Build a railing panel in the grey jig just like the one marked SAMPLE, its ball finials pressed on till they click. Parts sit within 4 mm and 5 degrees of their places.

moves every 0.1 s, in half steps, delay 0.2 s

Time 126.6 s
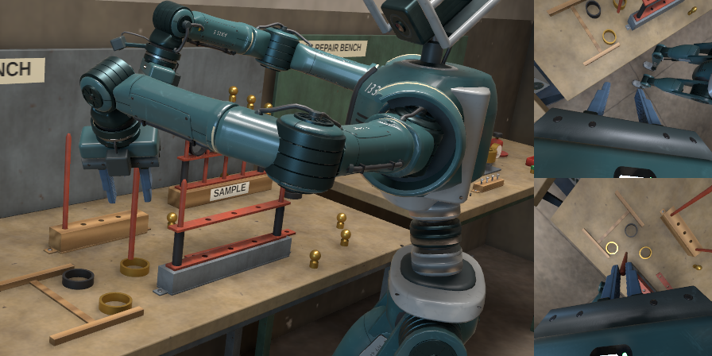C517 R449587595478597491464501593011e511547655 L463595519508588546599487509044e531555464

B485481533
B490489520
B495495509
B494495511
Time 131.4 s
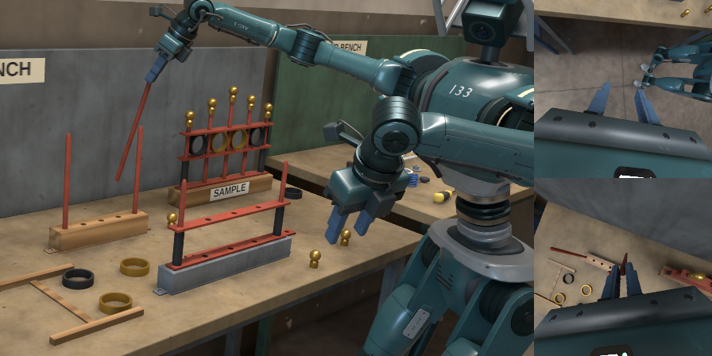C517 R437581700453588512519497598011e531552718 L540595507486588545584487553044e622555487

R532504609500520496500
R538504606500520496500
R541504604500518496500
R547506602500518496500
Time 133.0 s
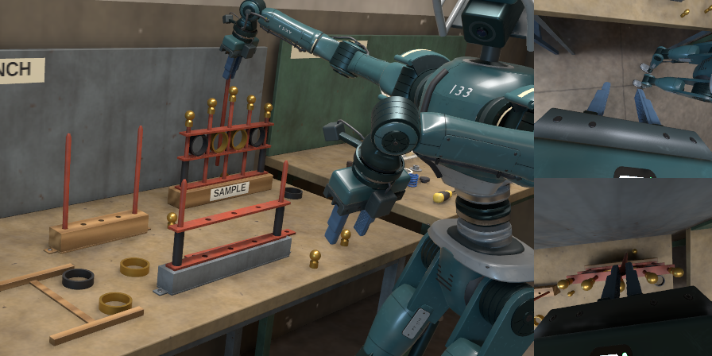C517 R484587784479594527560491580011e563559744 L540595508486588545584487553044e622555487

R577508583501510493500
R578508580499508494500
R577508576499508494500
R575508573501506493500
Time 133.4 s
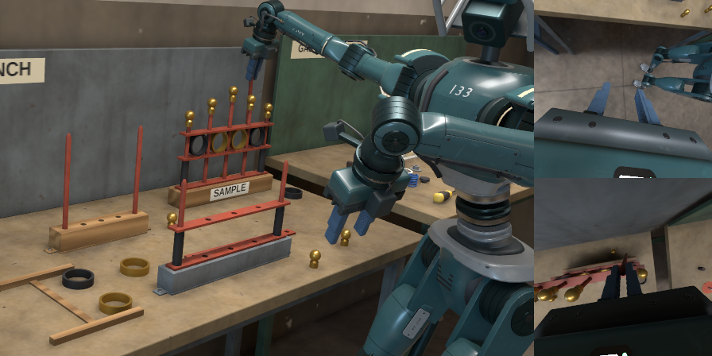C517 R501589801486595527564488576011e569561746 L540595508486588545584487553044e622555487

R567506566501506493500
R542502542
R517500516
hold
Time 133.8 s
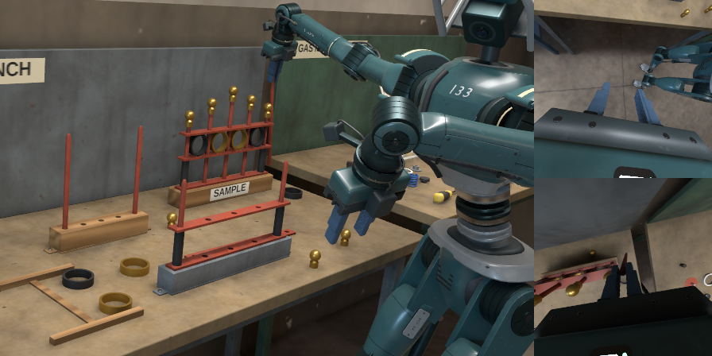C517 R516591814491596527567486573011e570560746 L540595508486588545584487553044e622555487

R500498500
R500498500
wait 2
R477496493503500501500
R453496485504500505500
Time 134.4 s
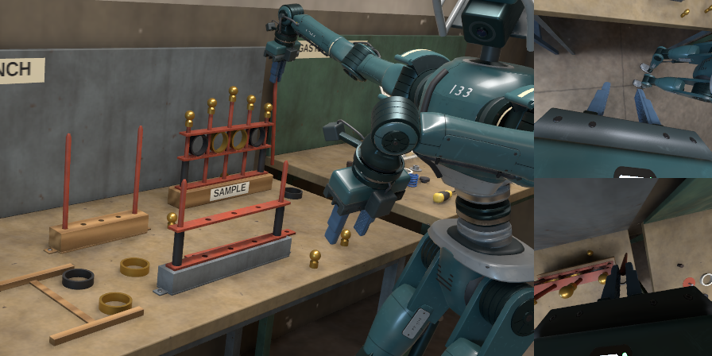C517 R516591814491596527567486573011e570560746 L540595507486588545584487553044e622555487

R439496474505500506500
R437498470504500505500
R441498464
R443498459
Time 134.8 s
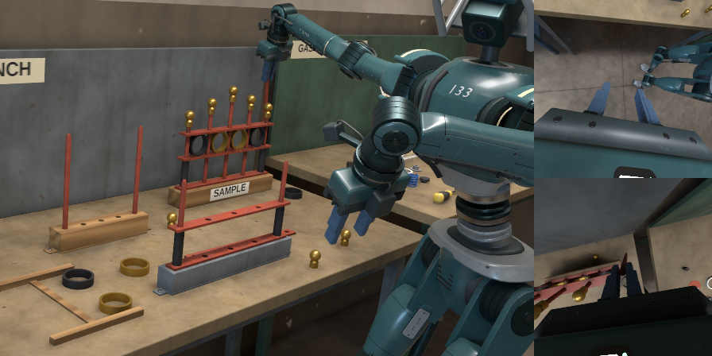C517 R506591811488595530567486573011e564559744 L540595507486588545584487553044e622555487

R447498454
R450498451
R451498448499500498500
R448496447
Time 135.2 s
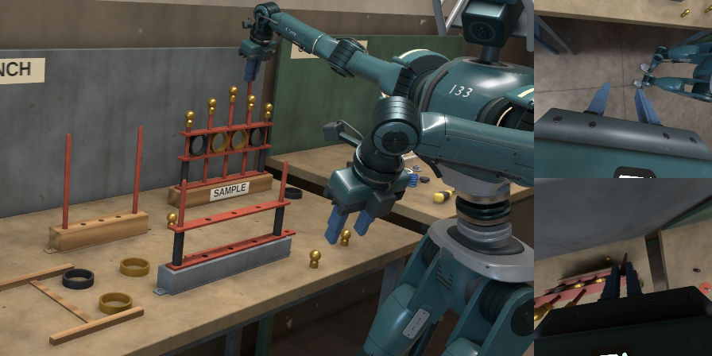C517 R494591802488594531567485573011e558558742 L540595507486588545584487553044e622555487

R451498448
R453498449
R459498451
R463496456
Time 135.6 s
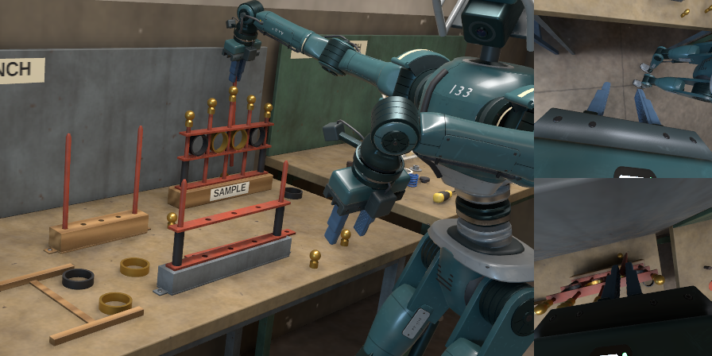C517 R483591791488595530567485573011e551558737 L540595507486588545584487553044e622555487

R475498472
R490498489
R499498498
hold
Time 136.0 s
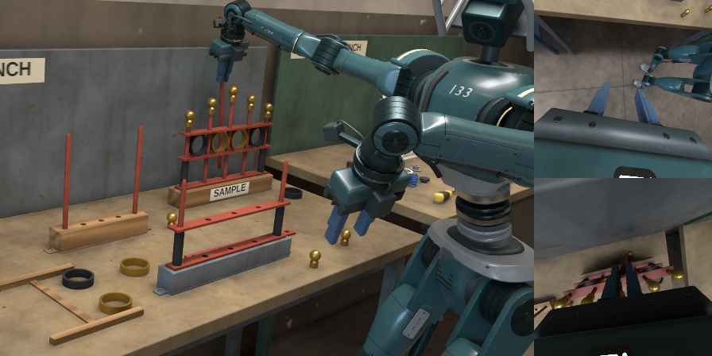C517 R476591784488595530567485573011e547557735 L540595507486588545584487553044e622555487

R499498498
hold
R500498500
hold
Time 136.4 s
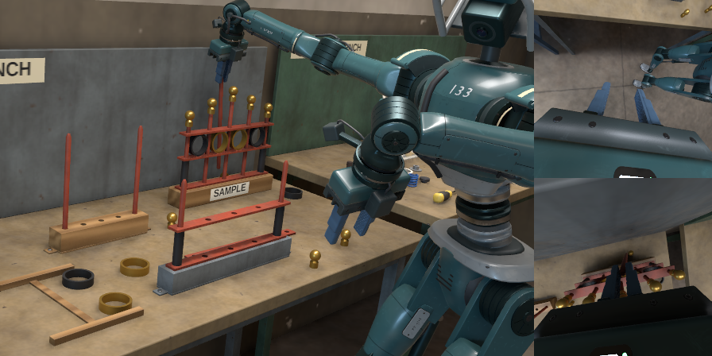C517 R475591784488595530567485573011e547557735 L540595507486588545584487553044e622555487

hold
hold
R503518501499498498500
R504538503496498497500
R503548505
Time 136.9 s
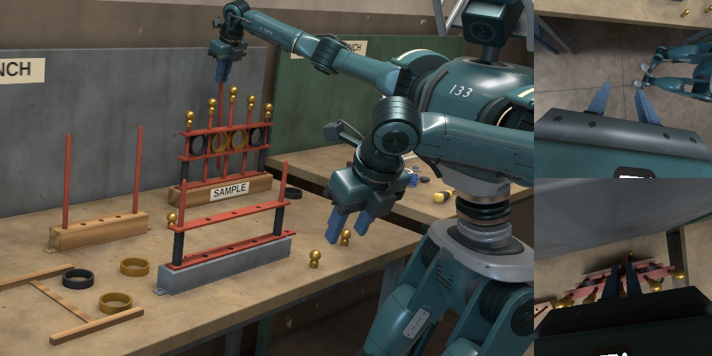C517 R476592784488595530567485573011e548558735 L540595507486588545584487553044e622555487

R500546504
R504534505
R504520505
R505508506
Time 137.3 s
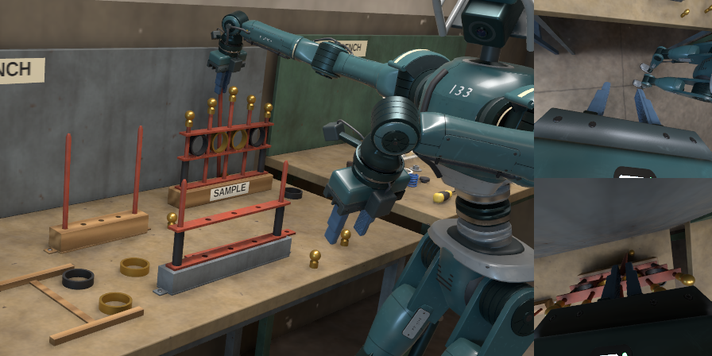C517 R476602785489595528566486574011e549561736 L540595508486588545584487553044e622555487

R505502506
R511498510
R516496515
R518498520
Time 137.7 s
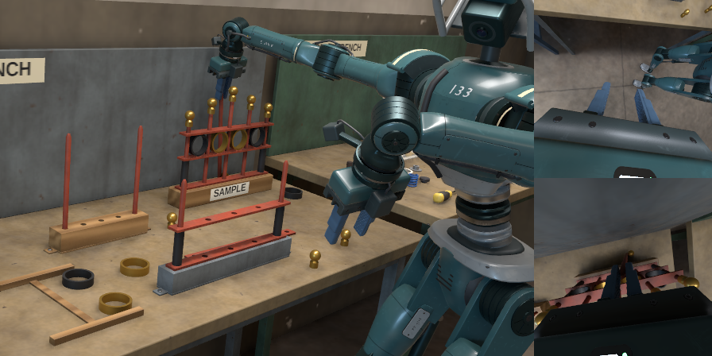C517 R477604786489595528566486574011e550561737 L540595507486588545584487553044e622555487

R519498522
R519498522503500496500
R518498518
R511498513
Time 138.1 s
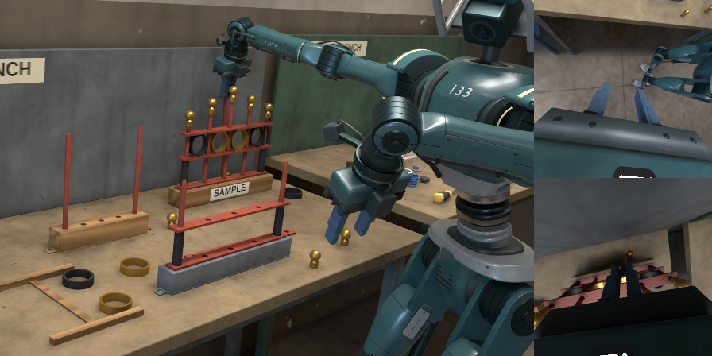C517 R481604790489595528566486574012e552561738 L540595507486588545584487553044e622555487

R505498506
hold
hold
hold
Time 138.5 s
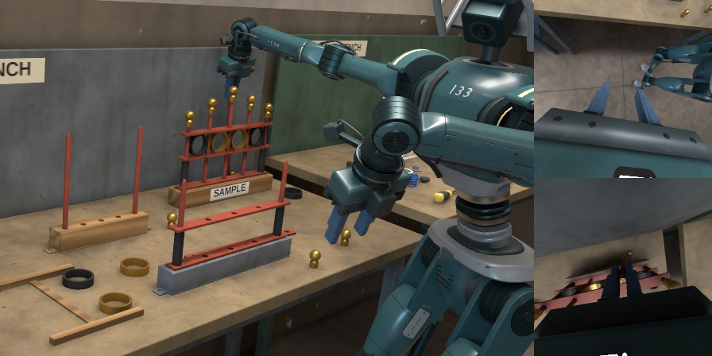C517 R483604793490595528566485574012e552561738 L540595507486588545584487553044e622555487

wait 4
R501498502
hold
hold
hold
R498498496503502501500
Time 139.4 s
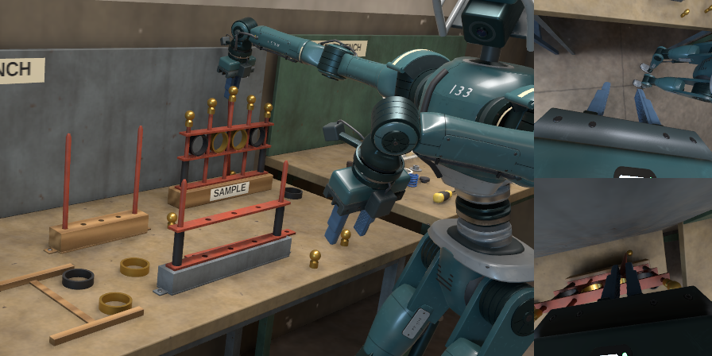C517 R483604793490595528566485574012e552561738 L540595507486588545584487553044e622555487

R496498495504504503500
R502498504503504501500
R510498511
R517498516
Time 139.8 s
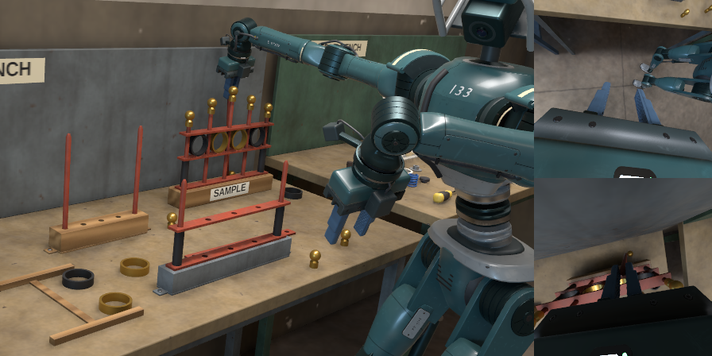C517 R483604793489595530568485572012e553561739 L540595507486588545584487553044e622555487

R521498521
R524498522
R524498522
R522498523503500501500
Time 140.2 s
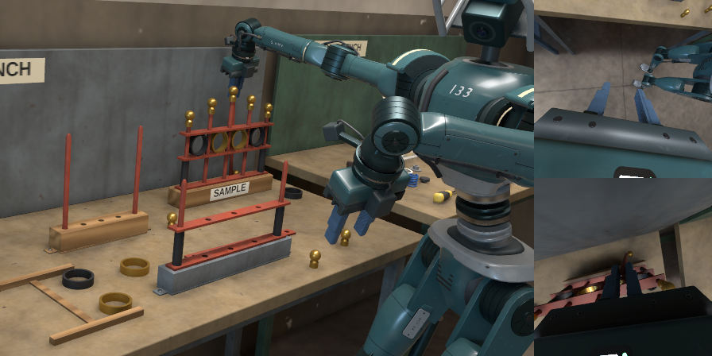C517 R487604797489595530568485572012e556561740 L540595507486588545584487553044e622555487

R520498519
R515498513
hold
hold
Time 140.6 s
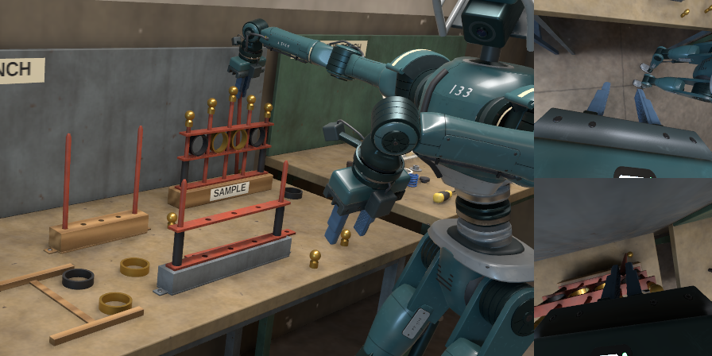C517 R491604801489595530568485572012e559561742 L540595508486588545584487553044e622555487

R500496500
hold
R500498500
hold
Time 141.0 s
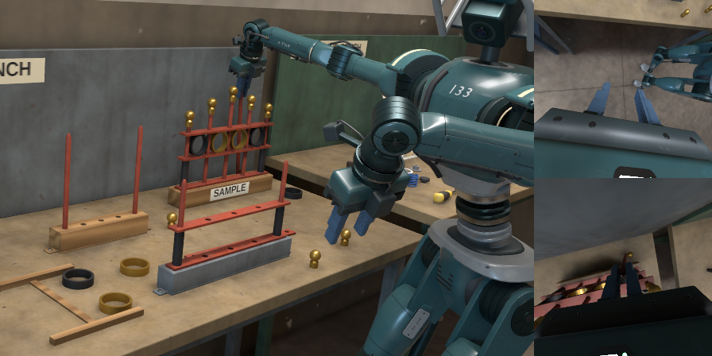C517 R491603801489595530568485572012e559561742 L540595507486588545584487553044e622555487

hold
hold
R499498498500512500500
R496498495501524502500
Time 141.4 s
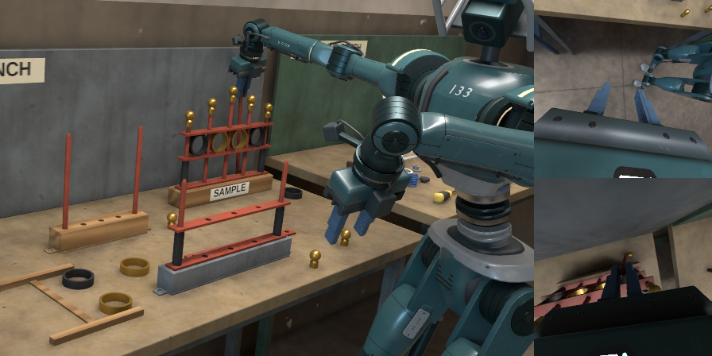C517 R491604801489595530568485572012e559561742 L540595507486588545584487553044e622555487

R497498495503522501500
R502498499502514499500
R509498505
R513498509
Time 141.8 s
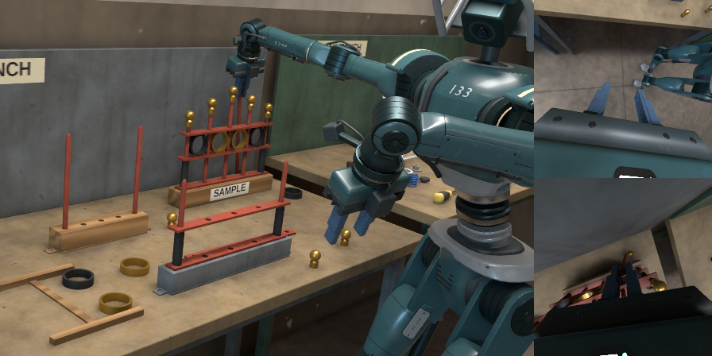C517 R491604800493594532577485561012e556561741 L540595507486588545584487553044e622555487

R519498516
R522498518
R522498518
R521498516
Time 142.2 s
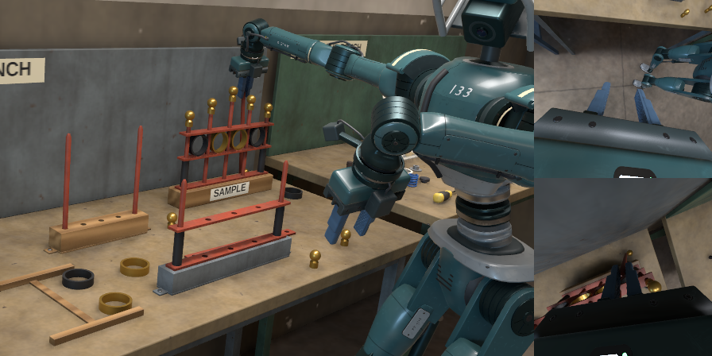C517 R494604803493594532578485561012e559561742 L540595507486588545584487553044e622555487

R514498511
R507498505
hold
hold
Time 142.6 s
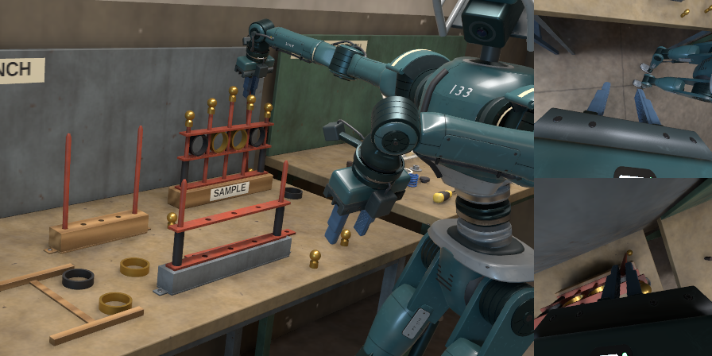C517 R497604806493595532578485561012e561561743 L540595508486588545584487553044e622555487

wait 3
R500498500504516503500
R500498500503532505500
R501498502503540507500
R501498502503538507500
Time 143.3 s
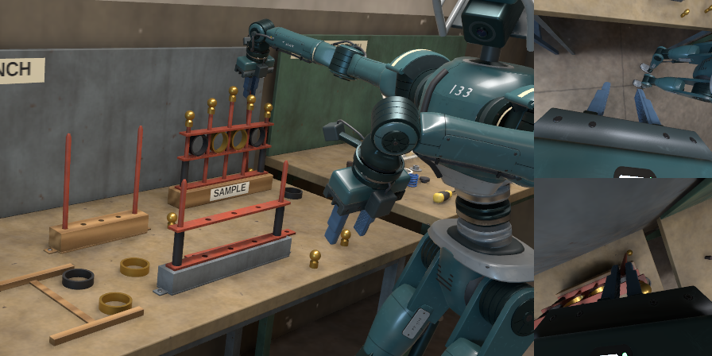C517 R497604806494594533583486555012e560561743 L540595508486588545584487553044e622555487

R504498503503524505500
R505498506502512504500
R511498508
R516498510
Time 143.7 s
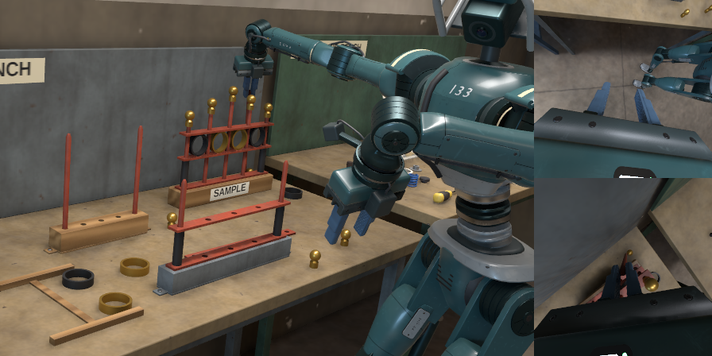C517 R498604806497593536593489535012e559561742 L540595507486588545584487553044e622555487

R522498514501500497500
R525498515500500496500
R527498514498500496500
R523498511
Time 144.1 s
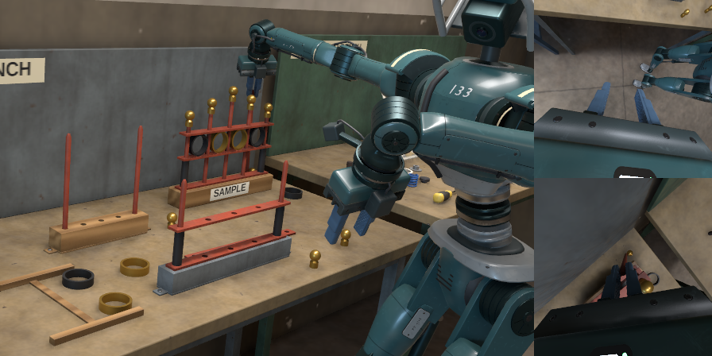C517 R501604809498593536594490534012e562561743 L540595508486588545584487553044e622555487

R515498508
hold
hold
hold
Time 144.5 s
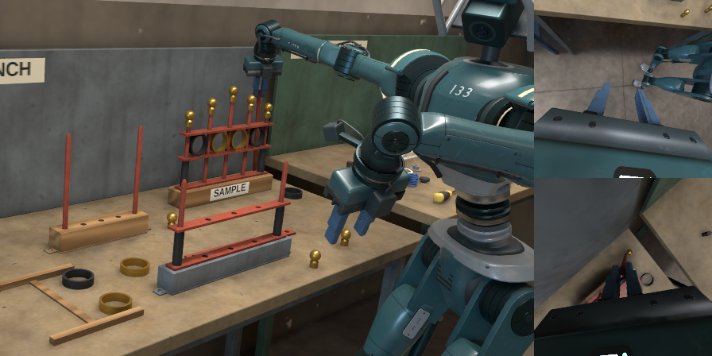C517 R505604811498594535593489534012e564561744 L540595508486588545584487553044e622555487

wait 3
R501498502504514503500
R502498504505528506500
R503498505505526506500
R505498506502516504500
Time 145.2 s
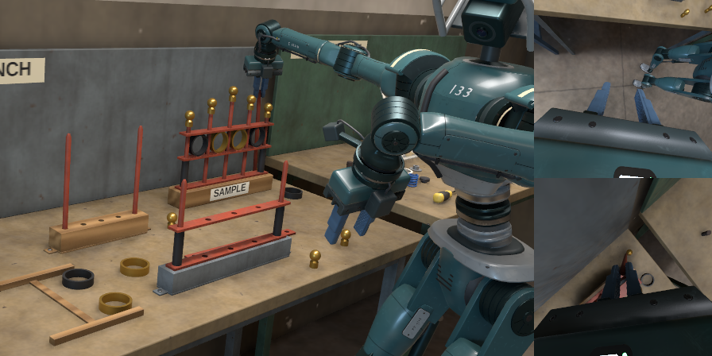C517 R505604811499593536596490527012e564561744 L540595507486588545584487553044e622555487

R511496508
R517496507
R524498508498500496500
R528498511
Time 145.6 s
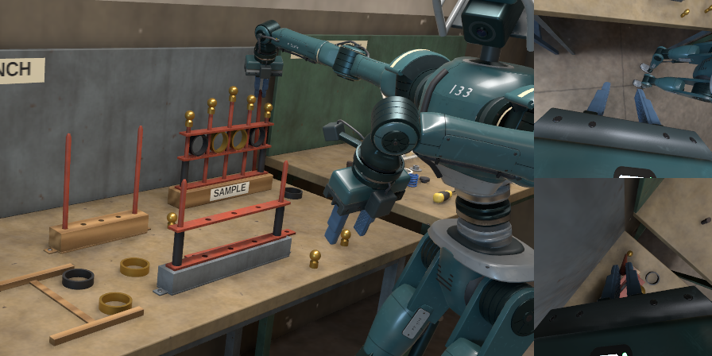C517 R507603813500593537598493517012e564561744 L540595507486588545584487553044e622555487

R528498511498500496500
R526498512
R517498507
R508498503501500497500
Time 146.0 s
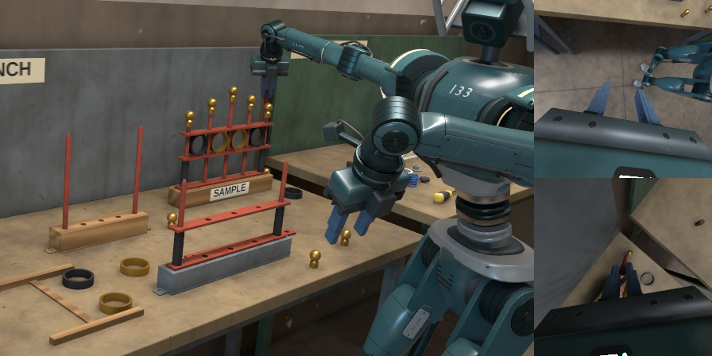C517 R512603815502594535598491517012e567561746 L540595507486588545584487553044e622555487

hold
hold
hold
hold
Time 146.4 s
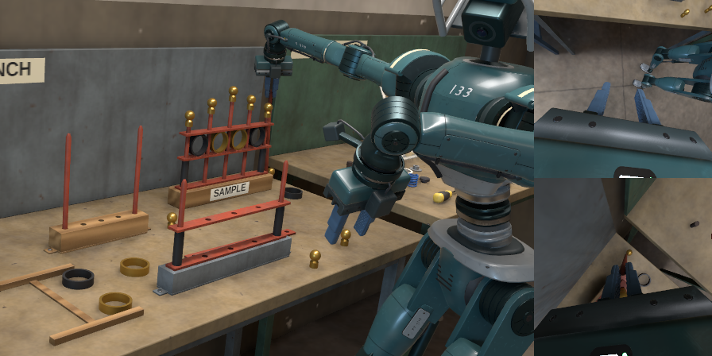C517 R514603816503593535598490517012e567561746 L540595507486588545584487553044e622555487

hold
R496486495
R491472491501500502500
R494458492
R503448496
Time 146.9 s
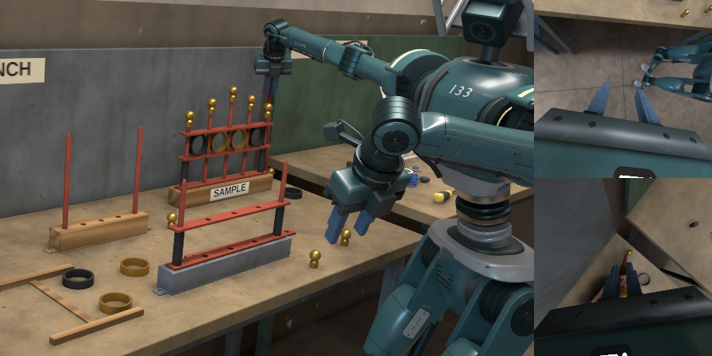C517 R513601815503594535598491517012e567560745 L540595508486588545584487553044e622555487

R506452499
R510464502
R518480509
R525492515
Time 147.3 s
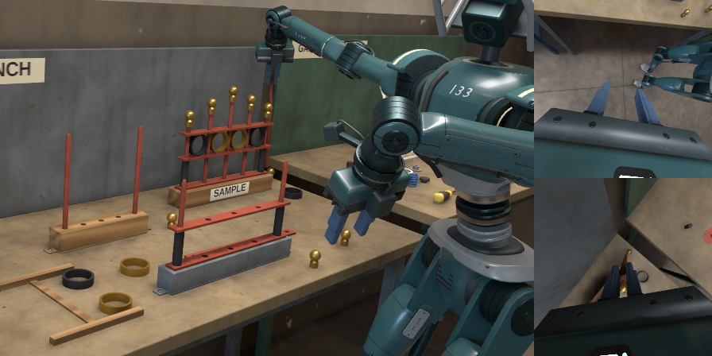C517 R514592814503594535598491517012e565560745 L540595507486588545584487553044e622555487

R519498511
hold
hold
hold
